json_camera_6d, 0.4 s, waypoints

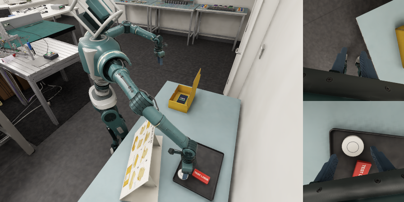R 178 371 889, 1 75 66, 15 -65 74, 74. L 77 -340 1466, 11 72 69, 46 58 -67, 30. Base. Camera 926, -1 -75 -66
{"right": {"position": [0.178, 0.371, 0.889], "rotation": [-0.988, -0.093, 0.121, 0.152, -0.652, 0.743], "gripper": 0.074}, "left": {"position": [0.077, -0.340, 1.466], "rotation": [0.881, -0.391, 0.267, 0.461, 0.577, -0.674], "gripper": 0.030}, "base": [0.000, 0.000, 0.000]}

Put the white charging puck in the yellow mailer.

{"right": {"position": [0.174, 0.402, 0.916], "rotation": [-0.982, -0.117, 0.148, 0.188, -0.648, 0.738], "gripper": 0.069}, "left": {"position": [0.078, -0.340, 1.466], "rotation": [0.881, -0.391, 0.267, 0.461, 0.577, -0.674], "gripper": 0.030}, "base": [0.000, 0.000, 0.000]}
